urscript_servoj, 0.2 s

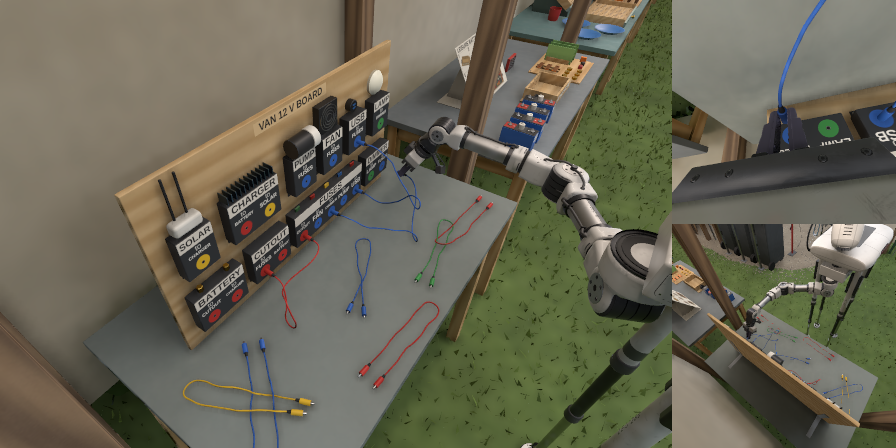R joints 64 87 -84 68 83 -65 3, 902 -320 109, 50 0 -87, -1 100 0, 11. Torso joints 661. Base. Camera 382 733 946, 45 -58 -68, -80 -60 -1
servoj([1.1131, 1.5201, -1.4628, 1.1795, 1.4545, -1.1302, 0.0565])
rq_move(229)
set_torso([0.661])
set_base([0.000, 0.000, 0.0000])

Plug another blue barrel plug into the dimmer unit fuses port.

servoj([1.0382, 1.5173, -1.4477, 1.0622, 1.4605, -1.1301, 0.0080])
rq_move(255)
